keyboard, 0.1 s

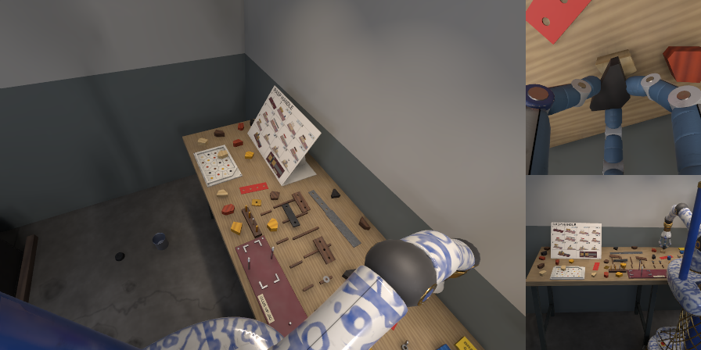R 488 776 244, 1 100 0, 46 -1 89, 26, tips 0 -21 146, 18 11 146, -17 10 146. Base. Camera 842, 3 74 68, 100 -4 0

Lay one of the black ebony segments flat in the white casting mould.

> a1 x15
